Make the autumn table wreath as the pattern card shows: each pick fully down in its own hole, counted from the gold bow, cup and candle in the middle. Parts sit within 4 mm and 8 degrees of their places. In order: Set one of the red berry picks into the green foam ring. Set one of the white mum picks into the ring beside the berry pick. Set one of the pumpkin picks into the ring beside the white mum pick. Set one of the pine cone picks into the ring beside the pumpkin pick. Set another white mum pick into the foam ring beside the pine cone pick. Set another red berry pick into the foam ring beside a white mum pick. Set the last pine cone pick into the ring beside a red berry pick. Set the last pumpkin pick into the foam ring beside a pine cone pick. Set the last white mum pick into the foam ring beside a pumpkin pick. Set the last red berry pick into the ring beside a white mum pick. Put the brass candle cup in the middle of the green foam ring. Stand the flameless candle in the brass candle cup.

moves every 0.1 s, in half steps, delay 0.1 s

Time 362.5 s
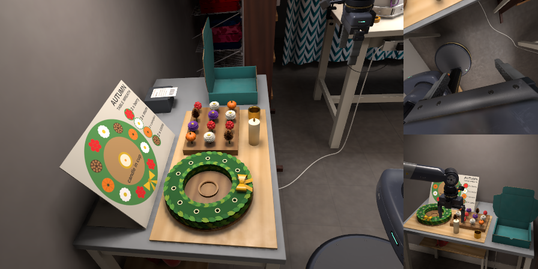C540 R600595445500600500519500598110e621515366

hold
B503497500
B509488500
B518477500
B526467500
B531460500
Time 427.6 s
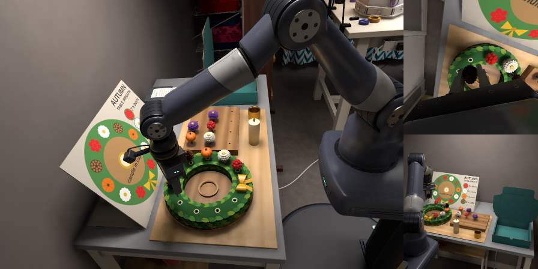C540 R464642369500600500455500589029e537542381

hold
hold
hold
R504508502
R504516502
R503522500
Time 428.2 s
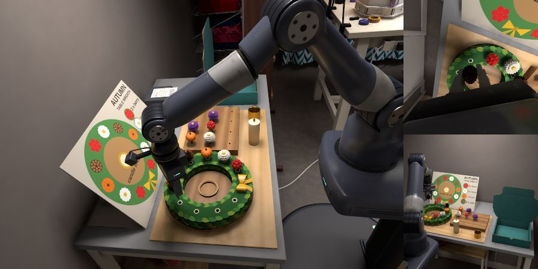C540 R464644369500600500455500589029e536543381

R503524500
R503530500
R503530500
R503528500
R504524502
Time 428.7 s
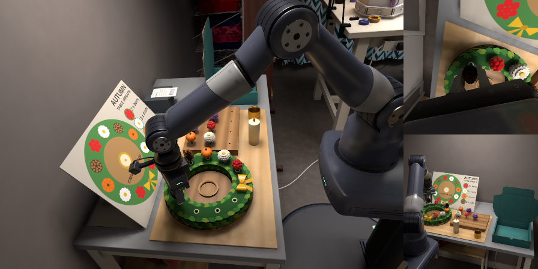C540 R464652369500600500455500589029e533546380

R504518502
R504510502
hold
hold
R501498502500500500500
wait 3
R503498500500500500513
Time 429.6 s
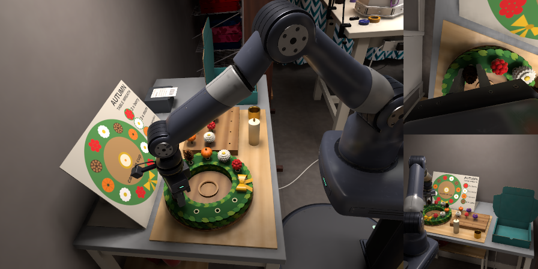C540 R464655369499600500455500589029e532547380

hold
hold
hold
R501494502
R503484503
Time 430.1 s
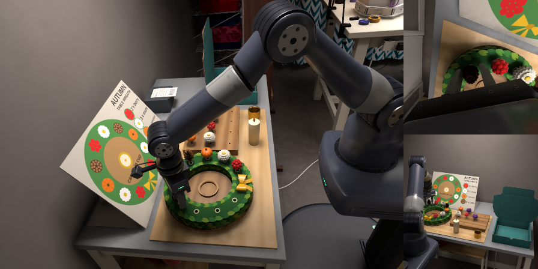C540 R464655369500600500455500589042e533547380

R503464503
R502440506
R502432522499500498516
R507444556
R510466585500500500500
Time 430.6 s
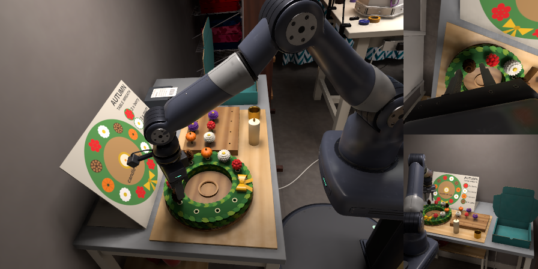C540 R465642372500600500455500589048e538541383

R511484599
R511496602
R512500601
R511498599
R510498600
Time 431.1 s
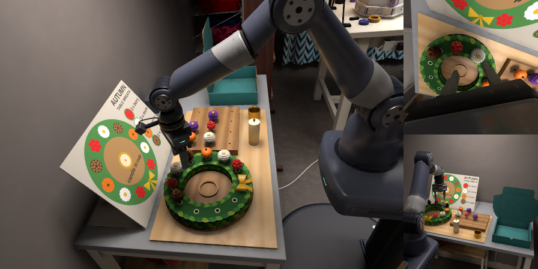C540 R468640399500600500455500589058e540538396

R511498599
R511498599
R512500596
R511502589
R511506576
